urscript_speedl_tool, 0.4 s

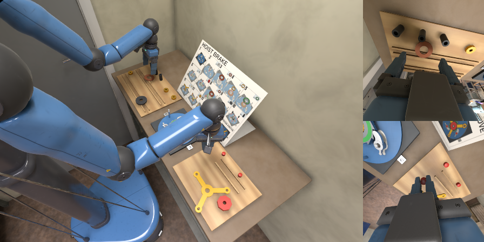R 93 695 389, 1 100 0, 100 -1 1, 15. L -189 705 897, -17 98 -10, 52 0 -86, 87. Base. Camera 790, -1 80 60, 100 1 0

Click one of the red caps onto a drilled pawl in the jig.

speedl(in_tool([0.150, -0.145, -0.034, 0.00, 0.00, 0.06]), a=5) # right
rq_move(237) # right
speedl(in_tool([0.000, 0.000, 0.000, 0.00, 0.00, 0.00]), a=5) # left
rq_move(19) # left
set_base([0.000, 0.000, 0.000])
